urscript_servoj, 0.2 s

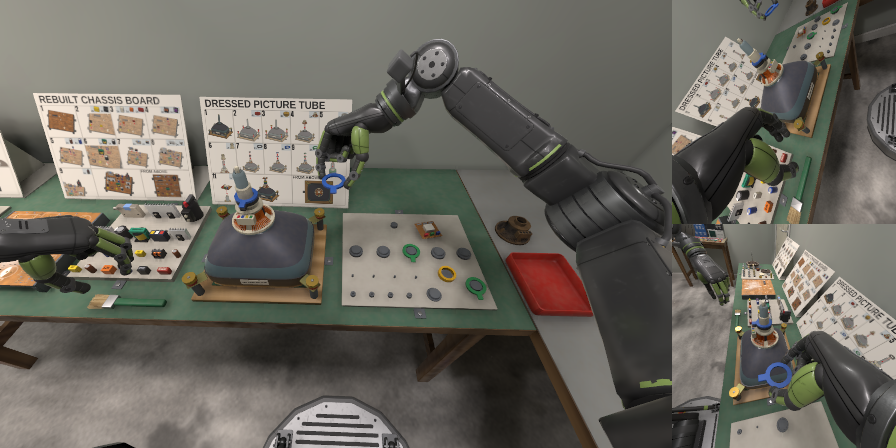R joints 85 24 -64 78 110 -77 4, 479 18 246, -43 25 -87, 49 87 0, 25, tips 15 18 124, 15 72 126, 7 44 68, -10 41 60, -22 41 55. L joints 93 109 -82 123 114 -68 -33, 305 390 169, 1 1 -100, -70 71 0, 41, tips 15 -19 124, 24 -75 125, 7 -75 125, -10 -40 66, -22 -40 59. Torso joints 305. Base. Head 2 47. Camera 101 4 526, 68 2 -73, 3 -100 0
servoj([1.4847, 0.4117, -1.1113, 1.3663, 1.9157, -1.3390, 0.0670]) # right
rq_move(188) # right
set_thumb([0.015, 0.018, 0.124]) # right
set_index([0.015, 0.072, 0.126]) # right
set_middle([0.007, 0.044, 0.068]) # right
set_ring([-0.010, 0.041, 0.060]) # right
set_little([-0.022, 0.041, 0.055]) # right
servoj([1.6318, 1.8998, -1.4339, 2.1506, 1.9901, -1.1846, -0.5768]) # left
rq_move(146) # left
set_thumb([0.015, -0.019, 0.124]) # left
set_index([0.024, -0.075, 0.125]) # left
set_middle([0.007, -0.075, 0.125]) # left
set_ring([-0.010, -0.040, 0.066]) # left
set_little([-0.022, -0.040, 0.059]) # left
set_torso([0.305])
set_base([0.000, 0.000, 0.0000])
set_head([0.0306, 0.8210])

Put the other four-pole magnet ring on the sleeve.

servoj([1.5448, 0.2932, -1.1225, 1.3006, 1.8959, -1.3216, 0.1345]) # right
rq_move(229) # right
set_thumb([0.016, 0.023, 0.123]) # right
set_index([0.015, 0.068, 0.125]) # right
set_ring([-0.010, 0.042, 0.060]) # right
set_little([-0.021, 0.040, 0.055]) # right
servoj([1.6317, 1.8999, -1.4349, 2.1513, 1.9901, -1.1831, -0.5770]) # left
set_base([0.000, 0.000, 0.0003])
